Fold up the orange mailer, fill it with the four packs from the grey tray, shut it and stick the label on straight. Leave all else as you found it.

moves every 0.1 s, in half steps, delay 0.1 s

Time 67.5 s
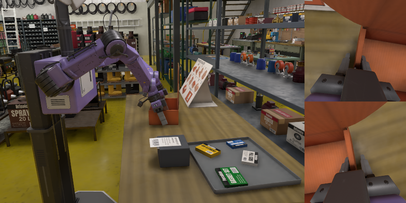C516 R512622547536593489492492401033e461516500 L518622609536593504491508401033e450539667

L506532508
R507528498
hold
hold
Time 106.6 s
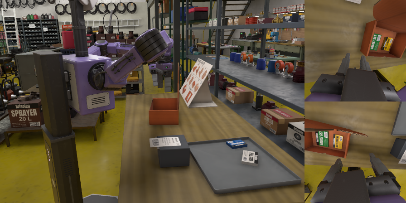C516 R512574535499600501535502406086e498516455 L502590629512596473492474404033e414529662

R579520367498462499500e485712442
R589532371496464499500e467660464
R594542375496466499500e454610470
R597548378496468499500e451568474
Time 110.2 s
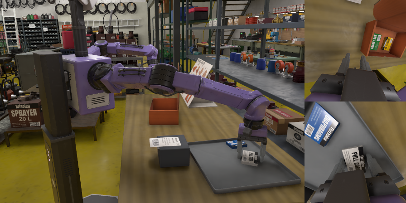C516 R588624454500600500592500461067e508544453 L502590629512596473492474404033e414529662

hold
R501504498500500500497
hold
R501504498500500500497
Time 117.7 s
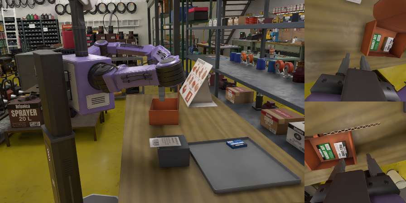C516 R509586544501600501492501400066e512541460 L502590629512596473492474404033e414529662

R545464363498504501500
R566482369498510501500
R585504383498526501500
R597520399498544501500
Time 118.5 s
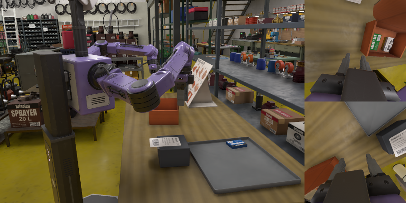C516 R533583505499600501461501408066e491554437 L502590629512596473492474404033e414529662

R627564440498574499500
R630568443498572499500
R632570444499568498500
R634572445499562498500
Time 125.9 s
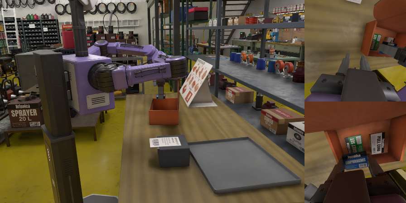C516 R509598591500600500492500400069e523543508 L502590629512596473492474404033e414529662

Re471390508
Re461386514
R502498501e451388519
Re443392525
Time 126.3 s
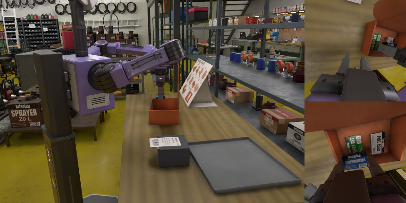C516 R508598591500600500493500400069e519526509 L502590629512596473492474404033e414529662

Re433398531
Re425404537
Re417412543
Re412422548
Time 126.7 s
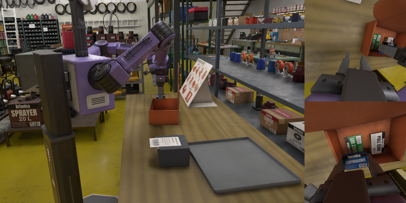C516 R509598591499600500492500400069e509508514 L502590629512596473492474404033e414529662

Re407432550
Re404444554
Re421462544
hold
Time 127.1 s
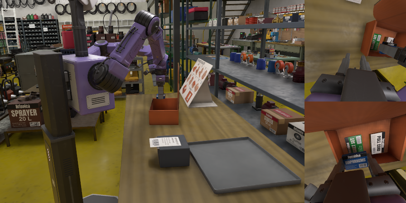C516 R509598591500600500492500400069e493496523 L502590629512596473492474404033e414529662

hold
hold
hold
hold
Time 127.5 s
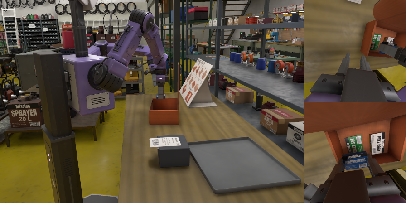C516 R509598591500600500492500400069e487494526 L502590629512596473492474404033e414529662

hold
R509530498
R519560499
R519590499
R511600499
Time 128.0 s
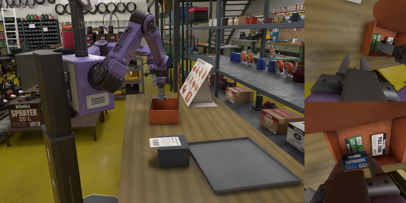C516 R510602591500600500492500400069e489496528 L502589629512596473492474404033e414529662

R502594499501498498500
R498580499
R498558499
R500540500
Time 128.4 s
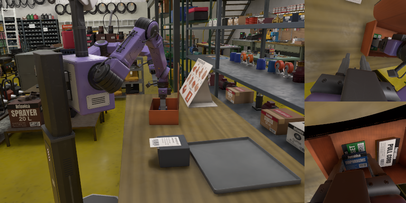C516 R511618591500600500493500400069e492503535 L502590629512596473492474404033e414529662

R500522500
hold
hold
hold
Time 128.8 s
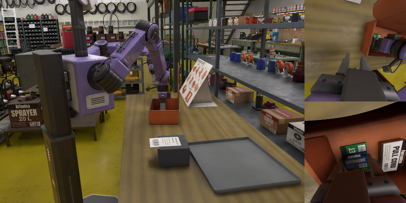C516 R511622591500600500493500400069e493505538 L502589629512596473492474404033e414529662

R500504500
R500498500
R500496500
hold
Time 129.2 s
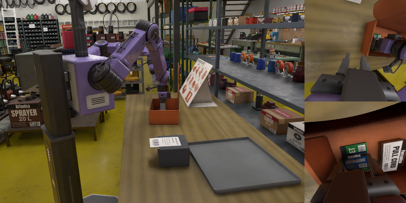C516 R511621591500600500493500400069e493505537 L502590629512596473492474404033e414530662

hold
hold
hold
R500500500500500500512
hold
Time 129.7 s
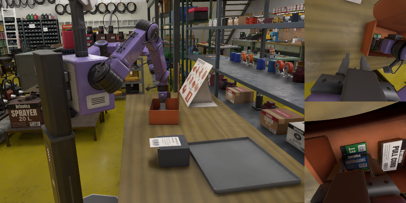C516 R511621591500600500493500400069e492504537 L502590629512596473492474404033e414529662

hold
hold
R500494500 L484492498499488504500
R501482498 L456478494496468507500
R501466498 L427466492495450511500e432468518
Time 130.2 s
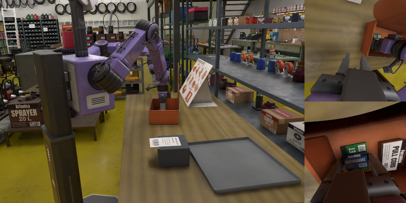C516 R511621591500600500493500400081e492504537 L501589629512596473494474404033e413529662

R498448499e496476472 L412460489494440515500e420464519
R498432501 L408458488493438517500
R500420500 L410458489493438517500
R497416495501502502500 L410458489493438517500
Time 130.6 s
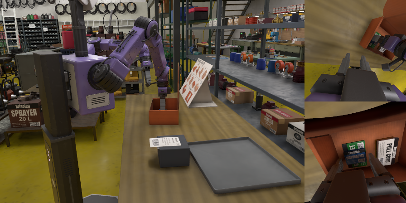C516 R511613591500600500493500400081e491501533 L488583627513596474526472408033e401523665

R493416490505506504500 L410456489493438517500
R481420478510512509500 L408456488493436519500e415478499
R469428462517518513500 L408456488493436519500e414486496
R460434449524524519500 L410458489493436519500e414492494
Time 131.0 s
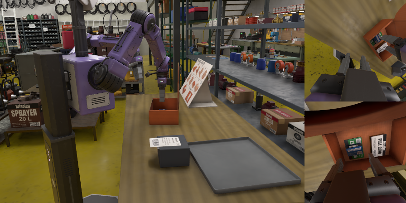C516 R510599589498600503490503401081e488494525 L473576625514596475560472425033e386518665

R456438444527526522500 L410458489493438517500
R454438443527528522500 L410456487493438517500
R454438443527528522500 L408458486493438517500e418510489
R461448454522524519500 L424466491496448515500e435518494
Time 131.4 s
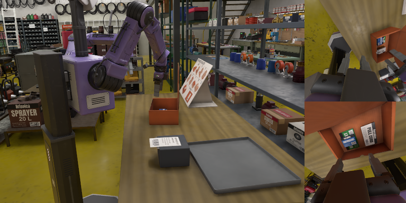C516 R503588580489598519474515405081e487487504 L458569624514596476585476454033e370517663

R475468472513514512500 L454480495497468510500
L482492499498486506500
L498498501
hold
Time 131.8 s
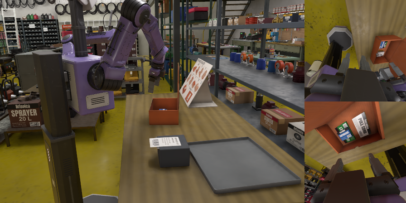C516 R498581574484594530463522410081e484487490 L448564622514596478595481475033e362520663

hold
hold
hold
hold
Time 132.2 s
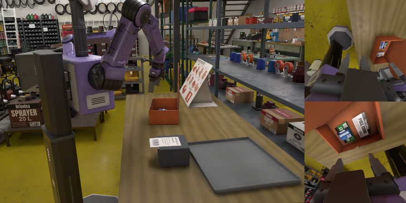C516 R498581574483594530463522410081e485487490 L448564622513597477595481476033e362519663

L500500500
hold
R499500498
hold
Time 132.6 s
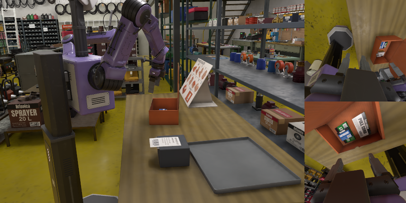C516 R498581575483594530463522410081e485487490 L448564622513597477595482475033e362519663

hold
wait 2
B500500496
B500500489
B500500479
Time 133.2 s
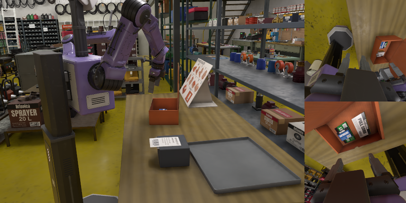C516 R498581574483594530463522410081e484487489 L448564622513597477595481475033e362519663

B500500471
B500500463
B500500456
R501500498 B500500449
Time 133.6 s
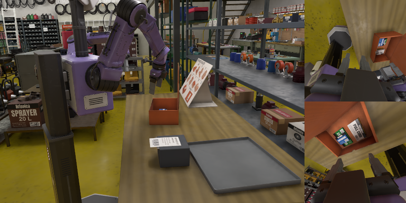C516 R501581566486594531456522413081e480487483 L455564618511597476593481468033e372519666

B500500443
L502500499 B500500438
R501500498 B500500432
B500500427
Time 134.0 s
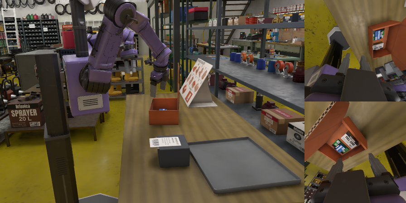C516 R504581549491594533442522422081e470487471 L467564608507597475586481453033e394519669

B500500423
B500500421
B500500418
B500500416
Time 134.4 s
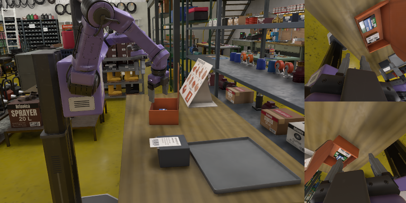C516 R503581526499594534426522437081e452487457 L481564592501597474573482435033e423519667

B500500415
B500500416
B500500417
B500500419
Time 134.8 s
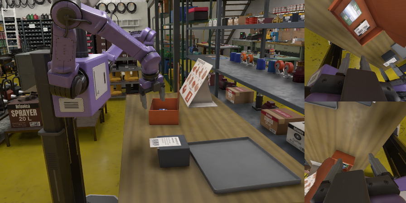C516 R497581501507594533412522457081e430487447 L492564571494597474555482418033e454519658

B500500422
B500500425
B500500429
B500500434
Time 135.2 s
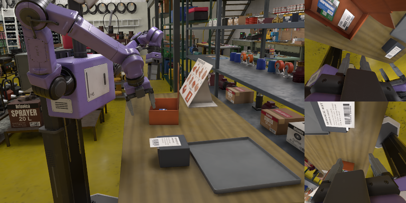C516 R485581480515594531405522479081e408487443 L496564549489597477534482408033e481519643

B500500440
B500500446
B500500453
B500500460
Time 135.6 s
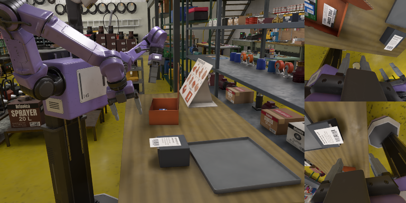C516 R473581466520594527402522497081e390487444 L496564531485597479517482403033e498519626

L499498502 B500500468
B500500476
B500500484
R501500502 L501500502 B500500492
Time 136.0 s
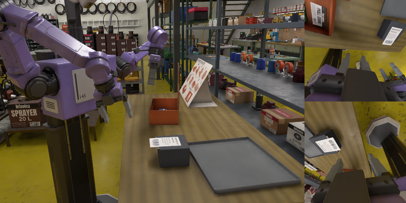C516 R465581459523594525403522506081e381487446 L495564522483597481507482402033e506519616

B494500498
B481500501
B464500501
R492494506 L490496507 B453500501
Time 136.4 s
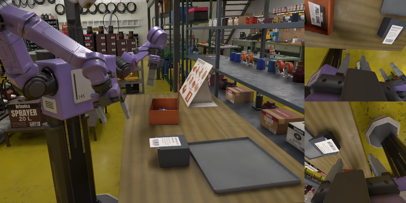C516 R463582460523594525403521508081e377487448 L494565522482597481505482402033e505519617

B449500500
B453500500
B463500500
B480500500
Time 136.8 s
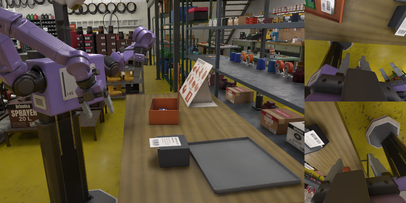C516 R445581474524594525403522508081e361487461 L475564536483597481505481402033e489519630

B495500503
B501500512
B501500525
B500500539
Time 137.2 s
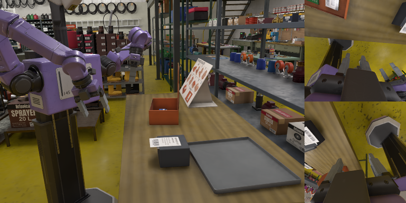C516 R443581477523594525403522507081e358487464 L472564540483597481507482402033e484519634

R498496508 L496498507 B500500550
B500500559
B500500566
L502500501 B500500572
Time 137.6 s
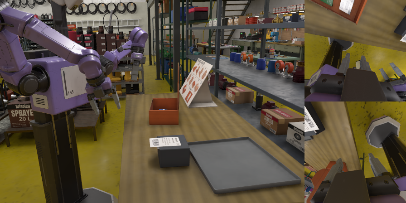C516 R453581487519594528403522493081e371487461 L474564553485597478520481404033e472519648

B500500576
B500500577
B500500577
R500500500 B500500575
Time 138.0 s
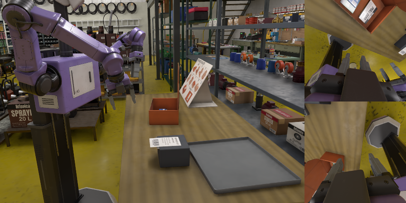C516 R467581505512594532407522472081e393487462 L472564574490597476541481411033e450520666

B500500571
B500500564
B500500555
B500500545
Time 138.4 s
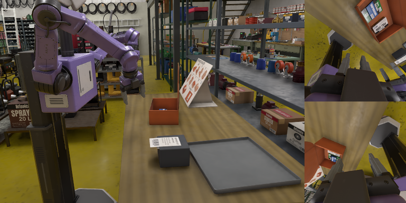C516 R476581525505594534415522452081e413487467 L467564594496596474559481421033e425520679

L501500498 B500500534
L501500496 B500500522
R499500498 B500500510
R499500496 L501500496
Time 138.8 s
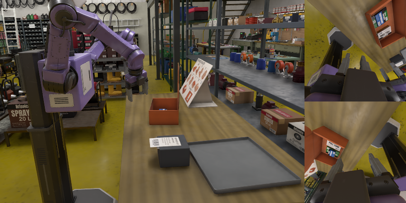C516 R479581536502594534420522443081e422487471 L462564603499596474567481428033e411520683

hold
hold
hold
hold
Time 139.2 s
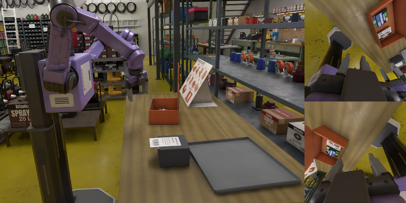C516 R479581535502594534421522443081e423487471 L462564603499597474567482428033e411519683

R509514526505516505460 L539514517492478506523e512526510
R521528550509530513460 L578530533484458512500e517538513
R530538569512542518460 L609542548477442516500e521544512
R534540576513544520481 L622548553477438516500e521532506
